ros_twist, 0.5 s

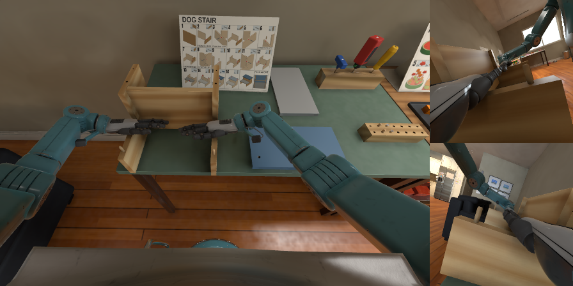R 463 39 844, -36 46 -81, 21 89 41, 29, tips 56 104 74, 26 141 100, 4 153 102. L 477 253 844, -25 -53 -81, -39 82 -42, 29, tips 56 -104 74, 27 -143 97, 4 -153 102. Base. Camera 128 0 1370, 56 1 -83, 2 -100 0

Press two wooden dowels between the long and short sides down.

right_twist: {linear: {x: -0.001, y: 0.000, z: -0.008}, angular: {x: 0.00, y: 0.00, z: 0.00}}
right_gripper: {position: 0.029}
right_thumb: {thumb_x: 0.000, thumb_y: 0.000, thumb_z: 0.000}
right_index: {index_x: 0.000, index_y: 0.000, index_z: 0.000}
right_middle: {middle_x: 0.000, middle_y: 0.000, middle_z: 0.000}
left_twist: {linear: {x: 0.000, y: 0.002, z: -0.008}, angular: {x: 0.00, y: 0.00, z: 0.00}}
left_gripper: {position: 0.030}
left_thumb: {thumb_x: 0.000, thumb_y: 0.000, thumb_z: 0.000}
left_index: {index_x: 0.000, index_y: 0.000, index_z: 0.000}
left_middle: {middle_x: 0.000, middle_y: 0.000, middle_z: 0.000}
cmd_vel: {linear: {x: 0.000, y: 0.000}, angular: {z: 0.000}}
